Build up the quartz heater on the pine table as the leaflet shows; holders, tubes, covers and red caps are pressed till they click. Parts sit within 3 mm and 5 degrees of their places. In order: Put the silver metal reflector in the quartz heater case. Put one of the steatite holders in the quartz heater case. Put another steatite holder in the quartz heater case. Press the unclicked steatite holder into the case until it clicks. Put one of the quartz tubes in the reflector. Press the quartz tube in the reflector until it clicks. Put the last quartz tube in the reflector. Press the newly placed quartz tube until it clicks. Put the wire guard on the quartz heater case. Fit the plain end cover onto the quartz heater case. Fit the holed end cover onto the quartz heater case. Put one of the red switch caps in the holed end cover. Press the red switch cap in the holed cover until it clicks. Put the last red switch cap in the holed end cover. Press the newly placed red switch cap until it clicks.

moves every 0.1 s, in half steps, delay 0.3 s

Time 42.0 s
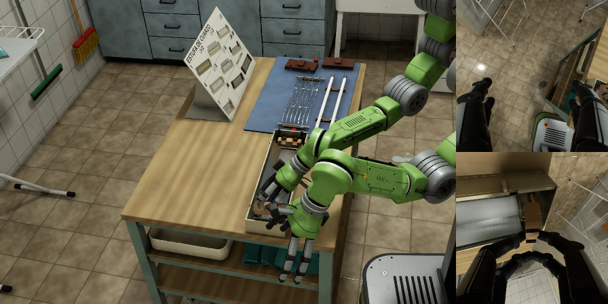C541 R496788525432573492482472406014t518485646i518515646m482506642r482495642e605736570 L506744442456590496487498599126t518574647i518426647m482426647r482574647e595725474

R500508500503504497500
R496520499506506493500
R497530497
R501536496
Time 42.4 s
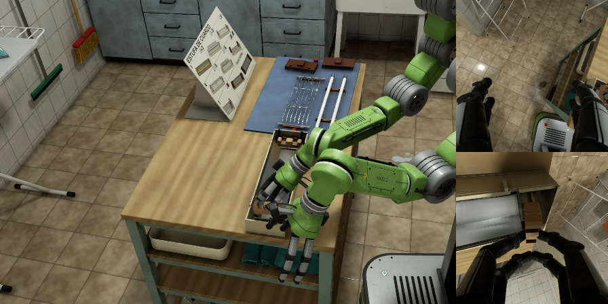C541 R496788525433573492481473406014t518485646i518515646m482506642r482495642e605736570 L506744443456590496487499599126t518574647i518426647m482426647r482574647e595725474

R501530498
R500520500
R498512501
R498504501501500502500
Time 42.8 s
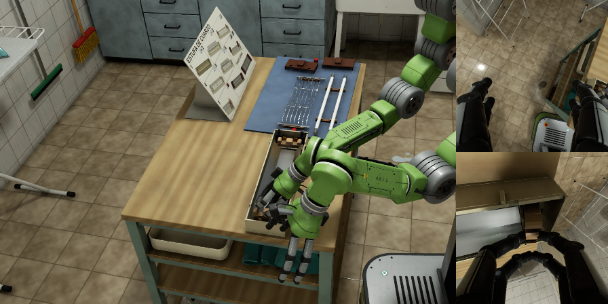C541 R495796524435576496478476405014t518485646i518515646m482506642r482495642e602736568 L506744442456590496487499599126t518574647i518426647m482426647r482574647e595725474

R501502502502500507500
R508502500503500513500
R510506501504500514500
R508510500503500511500
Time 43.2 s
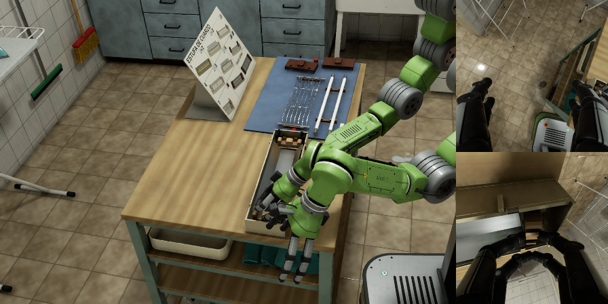C541 R494798524433575496479476405014t518485646i518515646m482506642r482495642e600736567 L506744443456590496487499599126t518574647i518426647m482426647r482574647e595725474

R508518502
R506524502
hold
R506520502
